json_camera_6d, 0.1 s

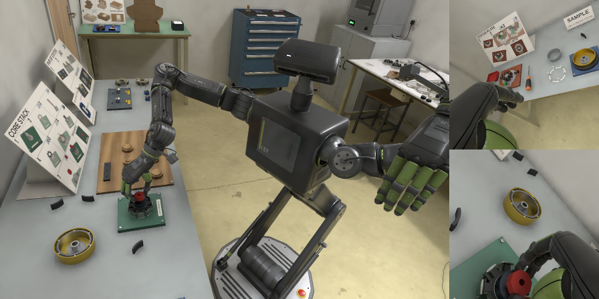R -282 149 993, -6 82 56, -81 29 -51, 25, tips 15 26 124, 24 67 125, 5 65 125, -10 43 56, -22 42 51. L 312 66 542, -7 82 56, 76 -32 57, 96, tips 15 12 123, 21 -106 124, 4 -106 125, -13 -107 122, -28 -104 102. Base. Camera 774, 7 -82 -56
{"right": {"position": [-0.282, 0.149, 0.993], "rotation": [0.583, 0.486, -0.651, -0.810, 0.290, -0.509], "gripper": 0.025, "thumb": [0.015, 0.026, 0.124], "index": [0.024, 0.067, 0.125], "middle": [0.005, 0.065, 0.125], "ring": [-0.010, 0.043, 0.056], "little": [-0.022, 0.042, 0.051]}, "left": {"position": [0.312, 0.066, 0.542], "rotation": [-0.649, -0.467, 0.601, 0.757, -0.320, 0.570], "gripper": 0.096, "thumb": [0.015, 0.012, 0.123], "index": [0.021, -0.106, 0.124], "middle": [0.004, -0.106, 0.125], "ring": [-0.013, -0.107, 0.122], "little": [-0.028, -0.104, 0.102]}, "base": [0.000, 0.000, 0.000]}

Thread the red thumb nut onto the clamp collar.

{"right": {"position": [-0.282, 0.150, 0.993], "rotation": [0.131, 0.566, -0.814, -0.989, 0.017, -0.147], "gripper": 0.010, "thumb": [0.019, 0.044, 0.119], "index": [0.022, 0.057, 0.123], "middle": [0.006, 0.058, 0.122], "ring": [-0.010, 0.043, 0.056], "little": [-0.021, 0.041, 0.051]}, "left": {"position": [0.312, 0.067, 0.541], "rotation": [-0.649, -0.467, 0.601, 0.757, -0.320, 0.570], "gripper": 0.096, "thumb": [0.015, 0.012, 0.123], "index": [0.021, -0.106, 0.124], "middle": [0.004, -0.106, 0.125], "ring": [-0.013, -0.107, 0.122], "little": [-0.028, -0.104, 0.102]}, "base": [0.000, 0.000, 0.000]}
